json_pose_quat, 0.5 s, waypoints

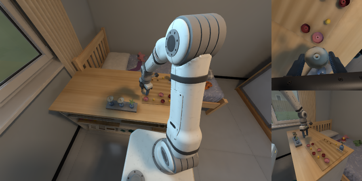R 465 171 150, 1 0 -100, -76 -65 0, 57. Base. Camera -3 163 757, 60 11 -79, 17 -98 0
{"arm": {"position": [0.465, 0.171, 0.150], "rotation": [0.000, 0.909, -0.416, 0.005], "gripper": 0.057}, "base": [0.000, 0.000, 0.000]}

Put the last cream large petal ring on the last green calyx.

{"arm": {"position": [0.394, 0.238, 0.168], "rotation": [0.001, 0.909, -0.416, 0.000], "gripper": 0.047}}
